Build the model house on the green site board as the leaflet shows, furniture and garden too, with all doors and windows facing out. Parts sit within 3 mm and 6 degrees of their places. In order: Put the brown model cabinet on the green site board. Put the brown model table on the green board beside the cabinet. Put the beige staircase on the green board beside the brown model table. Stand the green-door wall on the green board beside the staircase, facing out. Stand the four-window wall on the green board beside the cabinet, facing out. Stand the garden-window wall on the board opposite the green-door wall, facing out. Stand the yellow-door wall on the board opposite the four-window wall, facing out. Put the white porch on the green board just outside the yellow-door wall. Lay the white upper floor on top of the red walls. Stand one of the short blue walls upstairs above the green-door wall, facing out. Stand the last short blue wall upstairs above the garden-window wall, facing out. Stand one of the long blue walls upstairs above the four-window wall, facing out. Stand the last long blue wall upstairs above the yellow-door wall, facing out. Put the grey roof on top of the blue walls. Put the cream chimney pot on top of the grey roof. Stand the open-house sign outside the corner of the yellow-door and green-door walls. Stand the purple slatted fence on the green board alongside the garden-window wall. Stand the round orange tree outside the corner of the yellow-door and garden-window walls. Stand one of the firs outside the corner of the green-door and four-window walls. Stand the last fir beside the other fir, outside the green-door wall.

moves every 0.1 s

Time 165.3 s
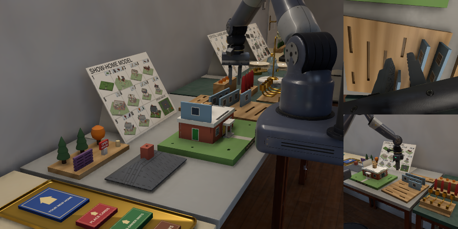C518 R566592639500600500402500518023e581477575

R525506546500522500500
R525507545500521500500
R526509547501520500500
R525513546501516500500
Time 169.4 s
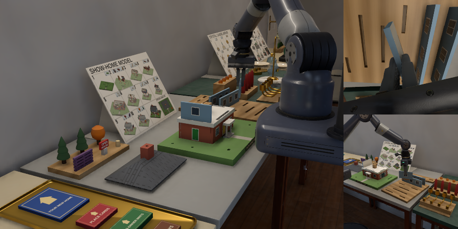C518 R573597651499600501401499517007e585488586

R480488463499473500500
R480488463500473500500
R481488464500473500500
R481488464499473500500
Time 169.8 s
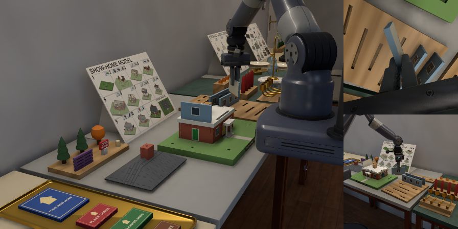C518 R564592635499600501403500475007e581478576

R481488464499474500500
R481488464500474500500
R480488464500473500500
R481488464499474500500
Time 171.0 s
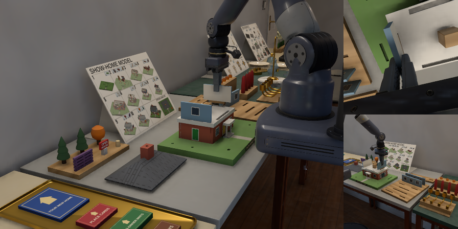C518 R542590598500600500452500412007e571465554

hold
R501500500
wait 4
R501500500
hold
hold
hold
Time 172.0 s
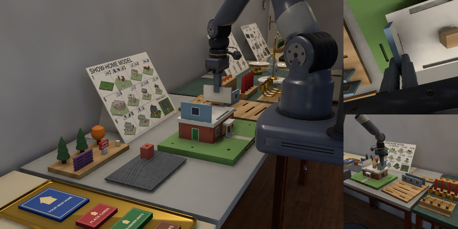C518 R542590598499600500452500412007e570465554

R500501500
R500503500
R500505500
R501505500
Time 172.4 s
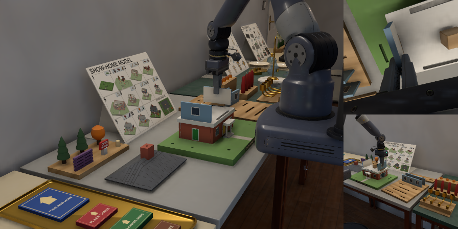C518 R542592598499600500452500412007e570466555

R501504500
R501504500
R500504500
R500504499
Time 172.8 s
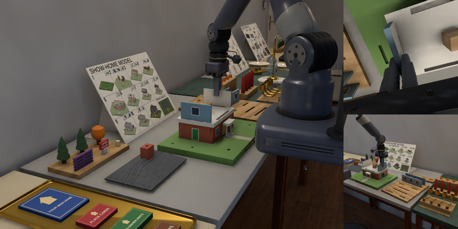C518 R542594598499600500452500412007e569467557

R500504499
hold
hold
R501500500
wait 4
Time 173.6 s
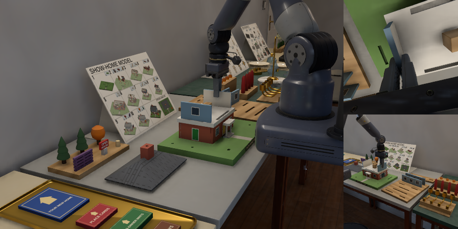C518 R542595598499600500452500412007e569467557

R500500500500500500514
R501500500500500500512
hold
hold
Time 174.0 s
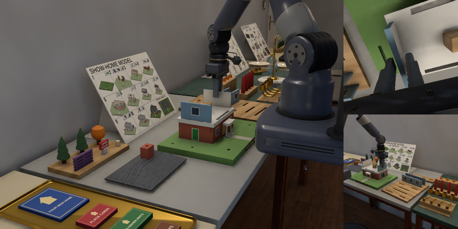C518 R542595598499600500452499412019e569467557

R500499499
R500494499
R500487500
R501480503
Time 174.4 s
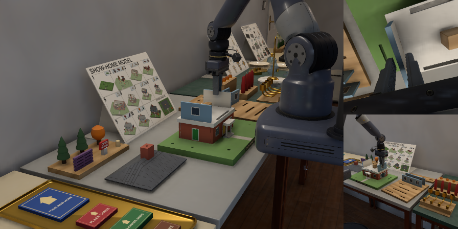C518 R542591598499600500452499412019e570466556

R503476507500502500504
R507481518500507500500
R510490531500514500500
R512499538500521500500
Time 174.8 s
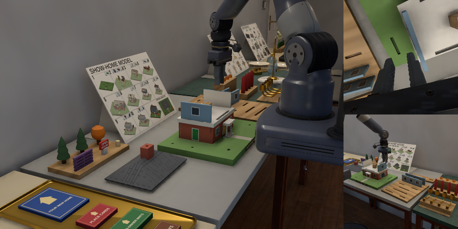C518 R546584608499600500439499421023e573465555

R512503538500526500500
R512506535500528500500
R512508535500529500500
R512508535500529499500
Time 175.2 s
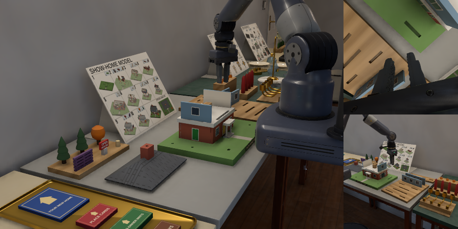C518 R551587624499600499412499453023e575471565

R512508535501530499500
R512508535501530500500
R512508535501529500500
R512509534501529500500
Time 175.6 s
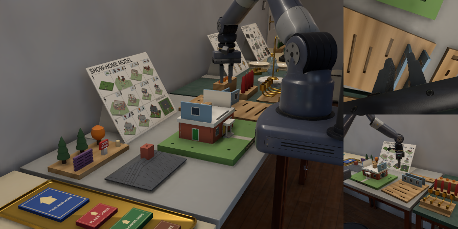C518 R556591640500600500400500497023e576479575

R512509534501529500500
R511510534500528500500
R511511535500529500500
R511515534501526500500
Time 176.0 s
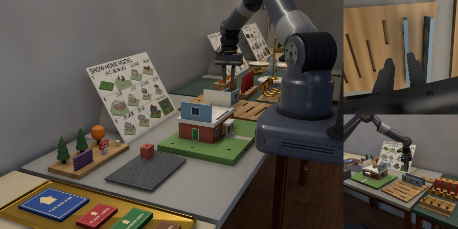C518 R561595653500600500406500535023e578489585

R511521534501522500500
R508522525501514501500
R505519513501506501500
R502512504
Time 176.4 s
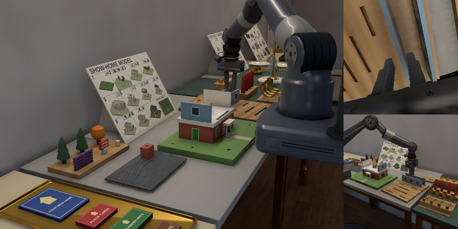C518 R565605664499600500417499555023e580501593

hold
R500500499
hold
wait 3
R500498498
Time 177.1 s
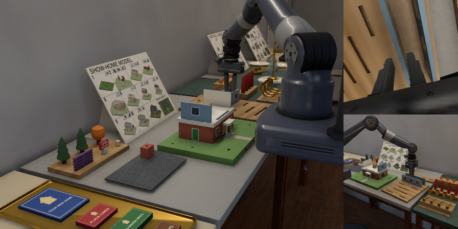C518 R565605664499600501416499555023e580502594

hold
hold
R500500500
R500505500
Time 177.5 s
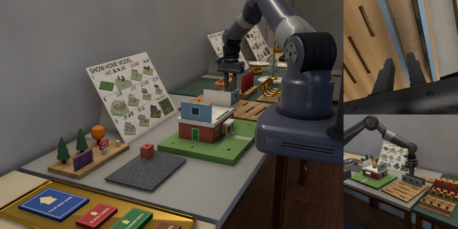C518 R564606664499600501416499555023e580502594

R500512499
R500516499
R500516499500500500492
R500513499
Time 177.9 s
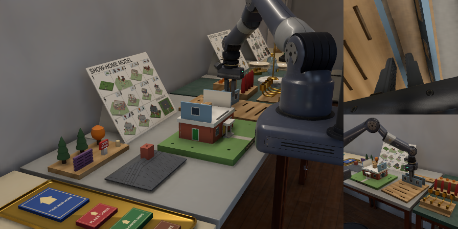C518 R564612664499600500416499555015e579506595

R500509499
R501504499
hold
hold
R500499499500500500485
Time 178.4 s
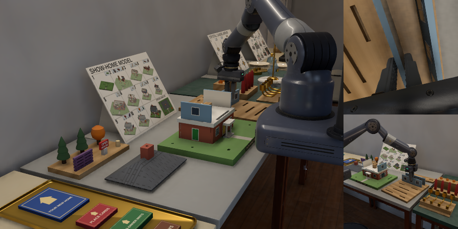C518 R565614664499600501416499555015e579507596

hold
hold
hold
hold
hold
